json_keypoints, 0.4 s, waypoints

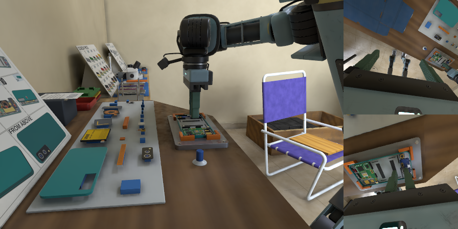R 387 -320 33, 0 0 -100, -25 -97 0, 19. L 500 73 284, 0 0 -100, 0 -100 0, 110. Base. Camera 669 261 226, -33 -90 -30, -94 35 -1
{"right": {"points": [387.2, -319.8, 153.5, 392.0, -301.5, 33.4, 382.1, -338.9, 33.5]}, "left": {"points": [499.9, 72.6, 404.2, 500.0, 7.6, 284.2, 499.9, 137.6, 284.2]}, "base": [0.0, 0.0, 0.000]}

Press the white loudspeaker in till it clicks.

{"right": {"points": [388.0, -317.8, 152.2, 393.1, -299.1, 32.2, 383.1, -336.5, 32.2]}, "base": [-0.3, -0.4, 0.000]}
